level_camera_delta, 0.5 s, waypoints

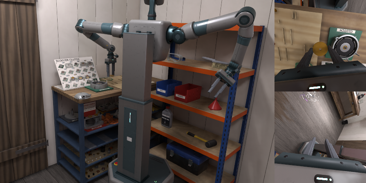R 523 426 1488, -61 71 -35, -78 -60 16, 42. L -243 492 2256, 1 100 0, -52 1 -85, 67. Base. Camera 1470, 1 28 96, 100 -4 0

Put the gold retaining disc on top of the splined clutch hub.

R500500500500500500501 L405513406500500501490 B500500500
